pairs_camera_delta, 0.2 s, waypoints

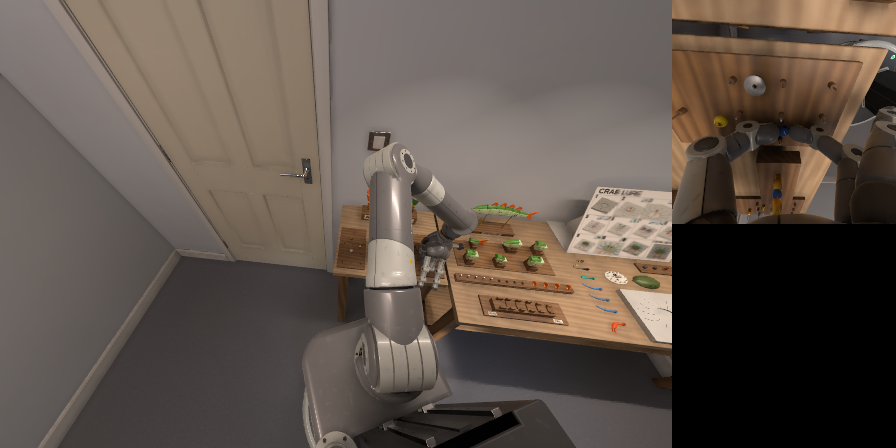R 379 162 980, -17 62 76, -11 76 -65, 11, tips 0 -18 158, 30 121 160, 0 16 160, -30 124 157. Camera 871, 0 -64 -77

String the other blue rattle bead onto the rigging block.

position x=+0 y=+0 z=+0 grip=-4 thumb thumb_x=+0 thumb_y=+2 thumb_z=-1 index index_x=+0 index_y=-2 index_z=+2 middle middle_x=+0 middle_y=-3 middle_z=-2 ring ring_x=+0 ring_y=-7 ring_z=+6
